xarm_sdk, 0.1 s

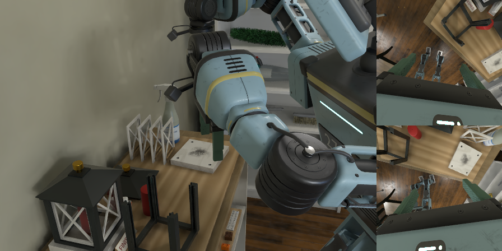R 373 -367 409, 0 0 -100, 0 -100 0, 110. L 430 -29 380, 0 0 -100, 0 -100 0, 110. Base. Camera 594 670 783, -14 -88 -45, -98 18 -5
right.set_servo_cartesian([372.8, -367.0, 408.9, -180.0, 0.0, 0.0])
right.set_gripper_position(850)
left.set_servo_cartesian([430.3, -28.6, 379.9, 179.9, 0.0, -0.1])
left.set_gripper_position(850)
base.move(0.0, 0.0, 0.0)

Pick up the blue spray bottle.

right.set_servo_cartesian([372.7, -367.3, 409.2, -179.9, 0.0, 0.0])
left.set_servo_cartesian([430.1, -28.8, 380.4, 180.0, 0.0, -0.1])
base.move(-13.7, -32.1, 1.9)
